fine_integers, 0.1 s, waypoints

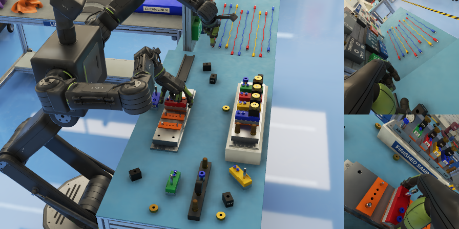R 409 25 59, 1 -3 -100, 100 -1 1, 96, tips 15 -9 124, 24 103 125, 7 104 125, -10 41 59, -22 40 53. L 508 389 131, 0 3 -100, -3 -100 -3, 24, tips 17 -20 106, 16 -74 107, 7 -44 74, -10 -40 66, -21 -39 60. Base. Camera 722 -1368 1122, -18 77 -62, 98 21 -3
40856,2470,5917,22166,21839,-236,9600,1533,-912,12354,2422,10307,12514,691,10362,12521,-979,4128,5946,-2201,3980,5340,50818,38872,13087,-31139,488,2,2427,1671,-1971,10612,1641,-7412,10726,658,-4384,7417,-972,-4031,6572,-2145,-3931,5984,0,0,0

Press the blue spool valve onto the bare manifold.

40878,2505,5911,22170,21845,-247,9426,1532,-752,12411,2422,10108,12513,592,10130,12524,-980,3896,6373,-2131,3933,5806,50870,38892,13045,-31123,487,5,2484,1677,-1972,10614,1615,-7409,10774,660,-4346,7274,-977,-4029,6552,-2104,-3940,5919,-59,-24,-2
